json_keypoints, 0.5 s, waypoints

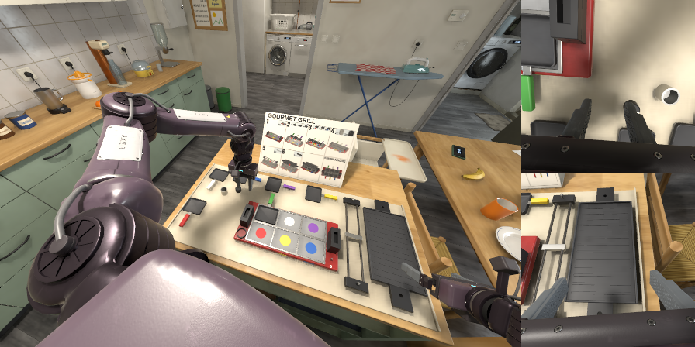R 492 -235 144, 58 27 -77, 42 -91 0, 110. L 460 393 82, -8 -4 -100, -32 95 -1, 44. Base. Head 37 46. Camera 120 49 661, 55 42 -72, 60 -80 0
{"right": {"points": [422.4, -267.4, 236.3, 464.9, -176.0, 144.2, 519.6, -294.0, 144.2]}, "left": {"points": [469.7, 397.7, 201.6, 449.4, 423.2, 81.7, 469.9, 362.7, 82.4]}, "base": [0.0, 0.0, 0.000], "head": [0.645, 0.804]}

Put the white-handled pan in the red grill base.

{"right": {"points": [422.6, -267.2, 236.9, 465.1, -175.9, 144.9, 519.8, -293.8, 144.9]}, "left": {"points": [430.1, 561.8, 189.1, 409.2, 588.3, 69.6, 428.1, 527.3, 69.9]}, "base": [0.0, -0.3, 0.000]}
